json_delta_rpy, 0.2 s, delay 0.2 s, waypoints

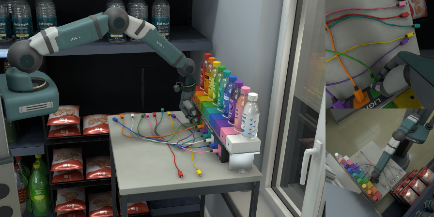R 702 -105 43, 22 -61 -76, -1 78 -63, 0, tips 18 37 124, 16 58 125, 7 45 63. Base. Camera -174 -1384 752, 45 80 -39, 87 -48 1

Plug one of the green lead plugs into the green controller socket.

{"arm": {"position": {"x": 10.0, "y": -4.3, "z": 1.0}, "rotation": {"roll": 0.0, "pitch": -0.6, "yaw": -0.2}, "thumb": {"thumb_x": 0.3, "thumb_y": 30.1, "thumb_z": -14.7}, "index": {"index_x": 6.0, "index_y": -31.8, "index_z": -16.8}, "middle": {"middle_x": 0.0, "middle_y": 0.1, "middle_z": 0.0}}, "base": {"forward": 0.2, "left": 0.0, "turn_left": 0.0}}
